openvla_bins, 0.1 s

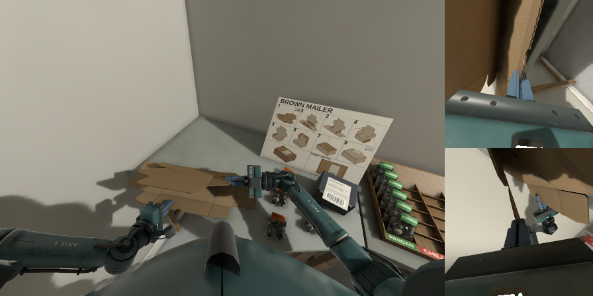R 19 120 544, -100 1 9, 0 100 -3, 3. L -201 212 558, 20 -22 95, -10 96 24, 3. Base. Head 0 43. Camera 562, 0 -73 -68

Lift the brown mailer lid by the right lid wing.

131 113 131 106 126 140 0 128 127 128 120 128 129 0 128 128 128 128 128
